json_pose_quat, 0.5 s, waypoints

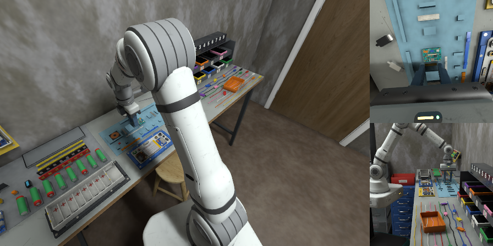R 559 150 24, 0 0 -100, -92 -38 0, 31. Camera -2 120 557, 63 -26 -73, -38 -92 0
{"arm": {"position": [0.559, 0.150, 0.024], "rotation": [0.000, -0.832, 0.555, 0.000], "gripper": 0.031}}

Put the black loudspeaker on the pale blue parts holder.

{"arm": {"position": [0.390, 0.162, 0.047]}}
